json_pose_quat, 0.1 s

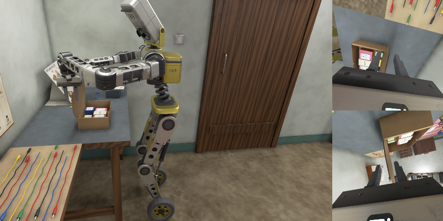R 495 -181 187, -1 89 -45, -100 -1 1, 36. L 490 198 223, -1 0 -100, 100 2 -1, 36. Base. Camera 193 1317 657, -17 -89 -41, -99 16 5
{"right": {"position": [0.495, -0.181, 0.187], "rotation": [0.364, -0.602, 0.603, 0.375], "gripper": 0.036}, "left": {"position": [0.490, 0.198, 0.223], "rotation": [0.006, -0.700, -0.714, 0.004], "gripper": 0.036}, "base": [0.000, 0.000, 0.000]}

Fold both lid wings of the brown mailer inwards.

{"right": {"position": [0.494, -0.159, 0.184], "rotation": [0.365, -0.603, 0.602, 0.376], "gripper": 0.000}, "left": {"position": [0.490, 0.198, 0.207], "rotation": [0.006, -0.699, -0.715, 0.003], "gripper": 0.000}}
